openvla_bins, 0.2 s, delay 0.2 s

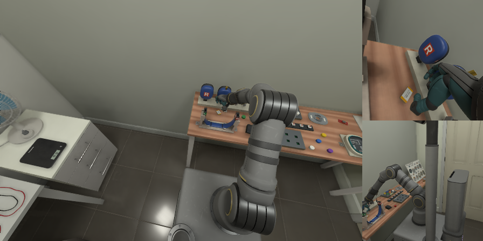R 233 -85 856, 0 56 83, -38 -77 52, 27, tips 13 12 90, 13 67 92, 5 37 62. Base. Camera 1475, 0 -55 -83

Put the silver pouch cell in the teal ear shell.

129 137 134 128 122 118 86 128 128 128 128 128 128 128 128 128 128 128 128
